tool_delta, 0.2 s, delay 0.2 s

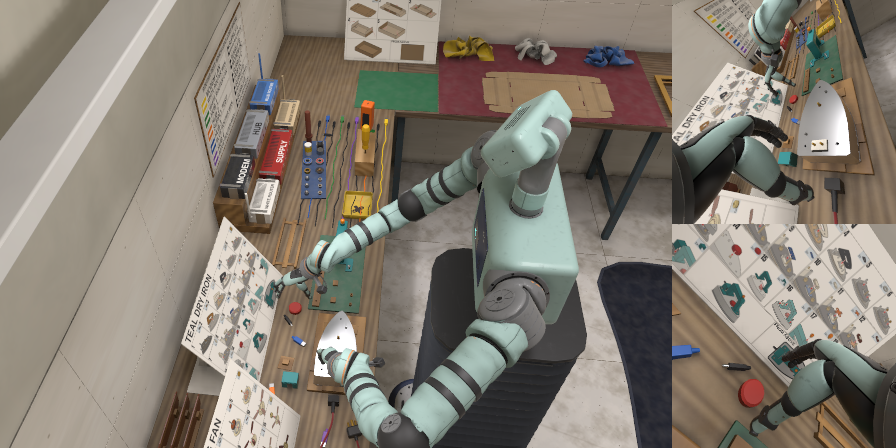R -144 1417 1009, 0 100 0, -99 0 11, 80, tips 13 -7 104, 20 86 105, 5 86 105. L -25 1331 714, 0 100 1, 56 0 -83, 64, tips 13 -1 105, 20 -77 105, 5 -78 105. Base. Camera 1487, -1 74 67, 100 1 0

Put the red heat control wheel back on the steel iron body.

R501500514500500500482t500511500i500490500m500489500 L500500500500500500499t500500500m500500500 B500500500
